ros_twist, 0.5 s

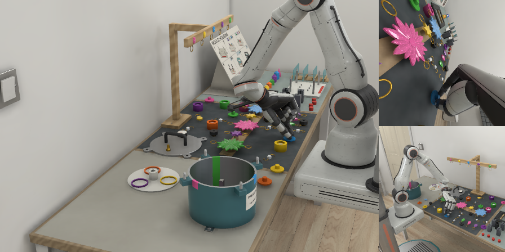R 326 -248 33, -56 -3 -83, -1 -100 5, 0, tips 21 50 177, 22 81 179, 9 62 100, -14 57 89, -30 56 81. Base. Camera -167 1509 790, 43 -82 -37, -89 -46 -3

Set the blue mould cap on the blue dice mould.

twist: {linear: {x: -0.001, y: 0.003, z: 0.056}, angular: {x: 0.00, y: 0.00, z: 0.00}}
gripper: {position: 0.000}
thumb: {thumb_x: 0.001, thumb_y: -0.004, thumb_z: 0.000}
index: {index_x: -0.002, index_y: 0.002, index_z: 0.002}
middle: {middle_x: 0.000, middle_y: 0.000, middle_z: 0.001}
ring: {ring_x: -0.002, ring_y: 0.001, ring_z: 0.002}
little: {little_x: -0.001, little_y: 0.000, little_z: 0.000}
cmd_vel: {linear: {x: 0.000, y: 0.000}, angular: {z: 0.000}}
